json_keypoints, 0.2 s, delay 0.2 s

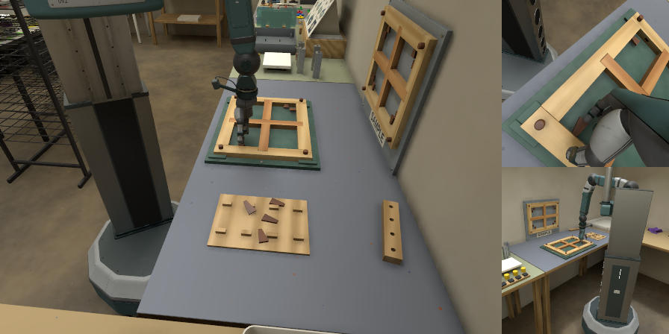R 280 347 846, 52 -30 -80, -69 41 -60, 30, tips 15 17 124, 15 81 125, 6 44 74. Base. Camera 1019 25 1366, -71 34 -62, 43 90 1
{"arm": {"points": [217.6, 383.3, 941.9, 297.2, 336.5, 861.2, 262.7, 357.0, 830.9], "thumb": [15.2, 17.1, 124.1], "index": [14.5, 81.0, 125.0], "middle": [6.2, 43.7, 73.9]}, "base": [0.0, 0.0, 0.000]}

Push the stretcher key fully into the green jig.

{"arm": {"points": [226.0, 377.9, 941.7, 300.6, 334.1, 856.7, 275.9, 348.8, 835.0], "thumb": [15.2, 17.0, 124.1], "index": [15.5, 73.7, 126.1], "middle": [5.9, 43.7, 73.2]}, "base": [-0.1, 0.0, 0.000]}
